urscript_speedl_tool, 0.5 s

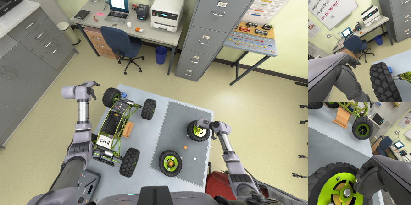R 381 913 135, 1 100 -1, -81 2 59, 10, tips 16 33 124, 22 59 125, 5 59 125, -12 43 55, -28 40 51. L -439 700 361, 0 100 0, 4 0 -100, 96, tips 15 12 123, 26 -105 124, 5 -106 125, -16 -106 122, -40 -102 103. Base. Camera 1773, 0 93 36, 100 0 0

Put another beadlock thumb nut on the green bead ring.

speedl(in_tool([0.001, 0.003, 0.000, 0.00, 0.01, 1.76]), a=5) # right
rq_move(255) # right
set_thumb([0.000, 0.000, 0.000]) # right
set_index([-0.001, -0.004, -0.001]) # right
set_middle([0.000, 0.000, 0.000]) # right
set_ring([0.000, 0.000, 0.000]) # right
set_little([0.000, 0.000, 0.000]) # right
speedl(in_tool([0.000, 0.000, 0.000, 0.00, 0.00, 0.00]), a=5) # left
rq_move(0) # left
set_thumb([0.000, 0.000, 0.000]) # left
set_index([0.000, 0.000, 0.000]) # left
set_middle([0.000, 0.000, 0.000]) # left
set_ring([0.000, 0.000, 0.000]) # left
set_little([0.000, 0.000, 0.000]) # left
set_base([0.000, 0.000, 0.000])
